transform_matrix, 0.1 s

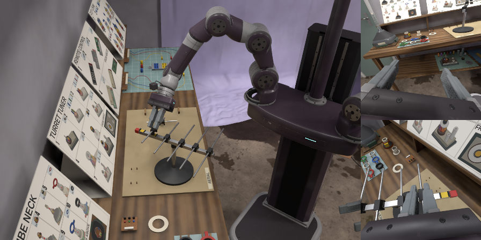R 433 -451 222, 74 15 -66, 19 -98 -1, 15. L 314 293 114, 67 -71 -22, -73 -59 -35, 94. Base. Camera 1255 293 1075, -64 -48 -60, -60 80 1
right matrix: 0.646 0.185 0.740 0.433 0.115 -0.983 0.146 -0.451 0.754 -0.009 -0.656 0.222; gripper: 0.015
left matrix: -0.122 -0.730 0.673 0.314 -0.396 -0.585 -0.707 0.293 0.910 -0.353 -0.218 0.114; gripper: 0.094
base: 0.000 0.000 0.000

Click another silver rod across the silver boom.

right matrix: 0.645 0.189 0.741 0.433 0.115 -0.982 0.151 -0.451 0.756 -0.013 -0.655 0.223; gripper: 0.000
left matrix: -0.123 -0.730 0.673 0.314 -0.397 -0.585 -0.707 0.293 0.910 -0.354 -0.218 0.113
